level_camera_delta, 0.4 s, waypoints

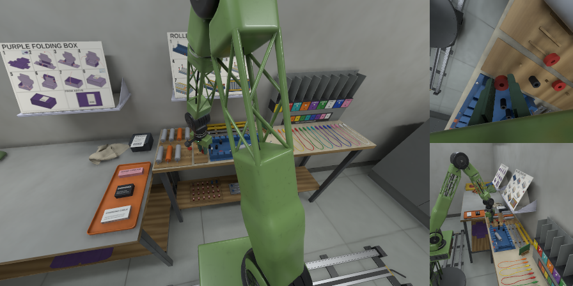R -65 586 582, 5 99 9, -82 -1 57, 25. Base. Camera 627, 0 66 75, 100 0 0

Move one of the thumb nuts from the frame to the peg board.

R499513499500503500490 B500500500
